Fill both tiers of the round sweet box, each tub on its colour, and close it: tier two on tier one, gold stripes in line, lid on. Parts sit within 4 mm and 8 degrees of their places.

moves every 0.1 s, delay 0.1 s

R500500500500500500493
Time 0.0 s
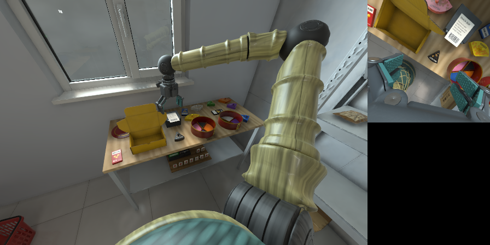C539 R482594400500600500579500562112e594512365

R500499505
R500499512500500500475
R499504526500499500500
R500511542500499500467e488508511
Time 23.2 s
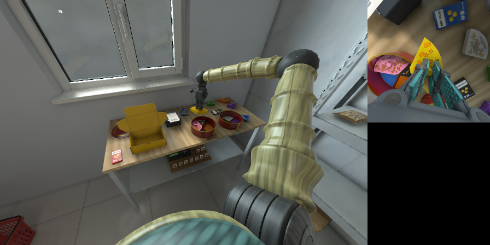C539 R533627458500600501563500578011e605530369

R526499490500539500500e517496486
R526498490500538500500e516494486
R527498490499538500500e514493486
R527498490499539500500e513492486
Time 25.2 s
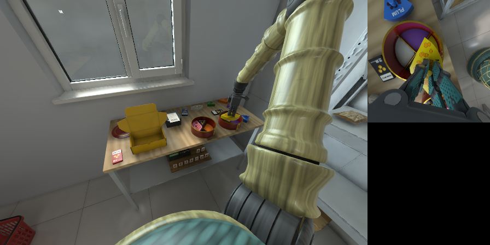C538 R590628438500600500463500407011e579487352

hold
hold
hold
hold
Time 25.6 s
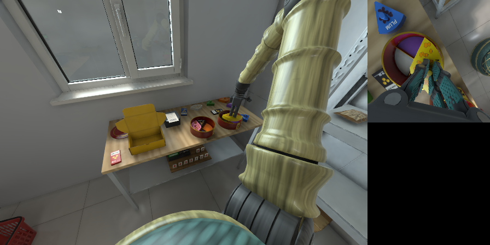C539 R591630436500600500452500412011e574486349

R498499498
R499501498
R500502499
hold
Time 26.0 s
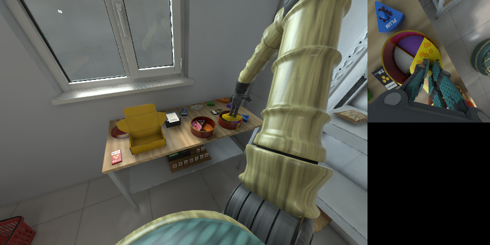C539 R591628436500600501452501412011e576486351

hold
hold
hold
R498503500
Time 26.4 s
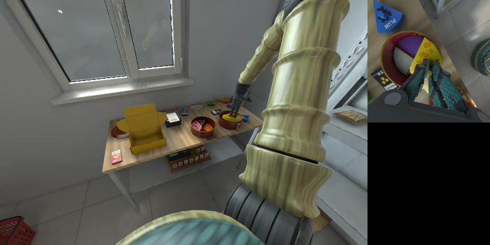C539 R592630437500600500452500412011e577487351

R499511500
R499521500
R500527499
R501527498
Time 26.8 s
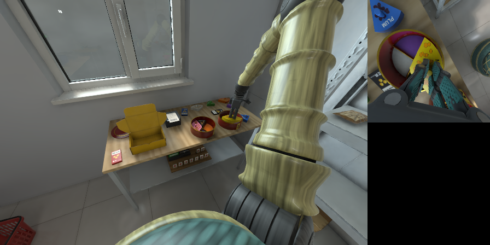C539 R592633437500600500452500412011e576489354

R501523497
R500516497e506509505
R499510498
R498507499
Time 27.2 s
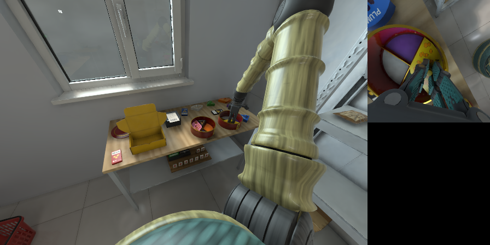C539 R592645436500600500452500412011e578495358

R497506499
R498503498
R499503498
hold
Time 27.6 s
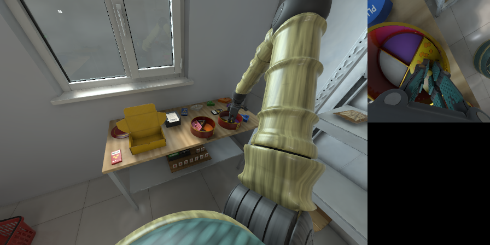C539 R592647436500600500452500412011e578496360

hold
R501503501500500500511
hold
hold
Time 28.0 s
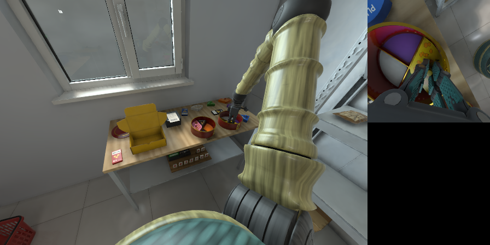C538 R592647437500600500452501412014e579496361

hold
R500499499
R500492499
R499481500
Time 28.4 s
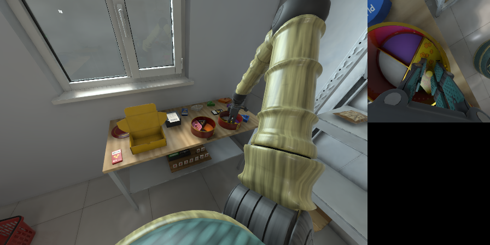C539 R593647436500600500452500412022e579497361

R499466500
R499458499e499479481
R499463498e501483483
R499474498e500490489
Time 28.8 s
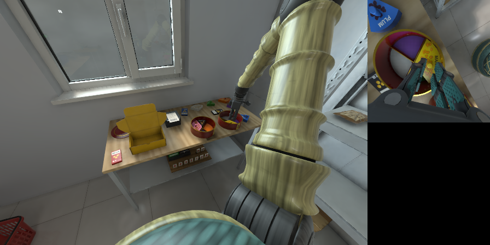C539 R592634436500600501452501412022e577490354

R499488499e500497496
hold
hold
hold
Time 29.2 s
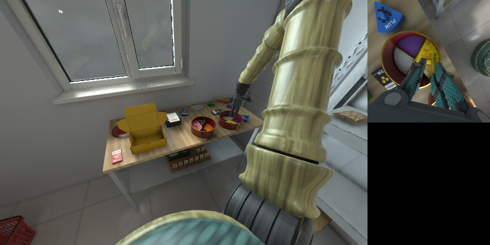C539 R593629437500600500452500412022e577486351

hold
hold
R498497499
R499497500
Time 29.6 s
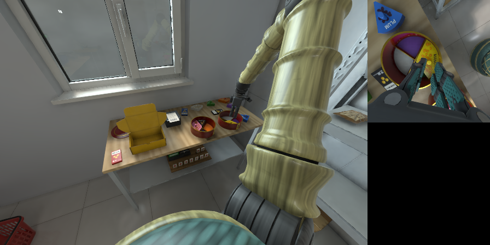C539 R592629436500600500452500412022e577486351

hold
hold
hold
R499499499
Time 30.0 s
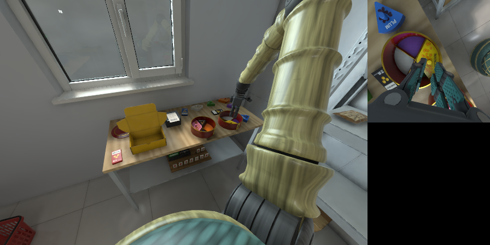C539 R592629437500600500452500412022e577486351

B502500498
B510500490
B522500478
R501501501 B535499466
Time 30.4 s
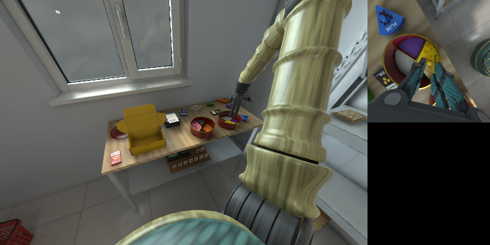C538 R592628437500600501452501412022e577486352

B545498455
R501500500 B553497447
R501499499 B560497442
B564497439
